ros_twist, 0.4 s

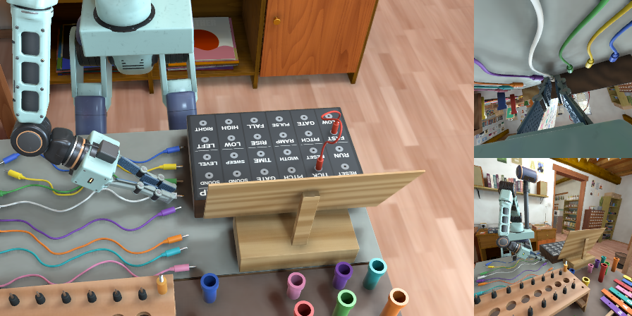R 508 78 31, 13 84 -53, -99 15 -1, 11. Base. Camera 1192 105 933, -64 11 -76, 11 99 5

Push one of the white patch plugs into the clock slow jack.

twist: {linear: {x: -0.037, y: 0.018, z: 0.139}, angular: {x: -0.32, y: -0.09, z: 0.17}}
gripper: {position: 0.000}
cmd_vel: {linear: {x: 0.000, y: 0.000}, angular: {z: 0.000}}
